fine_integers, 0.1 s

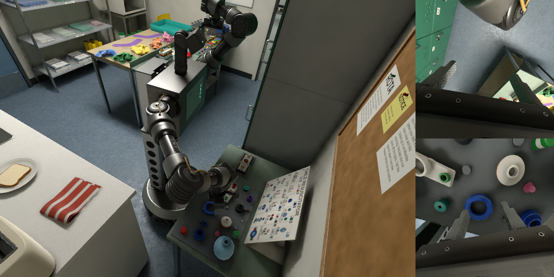R 419 -355 823, 0 0 -100, 44 -90 0, 64. L 76 380 1361, -6 14 -99, -99 -12 4, 110. Base. Camera 484 -893 1807, -19 69 -69, 93 35 9
41908,-35542,82264,-30579,-7064,3,6403,7557,37962,136096,-22869,20406,2150,11000,0,0,0

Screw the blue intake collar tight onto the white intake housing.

40772,-41286,82247,-30089,-8917,7,6403,7537,37995,136113,-22855,20411,2145,11000,0,0,4
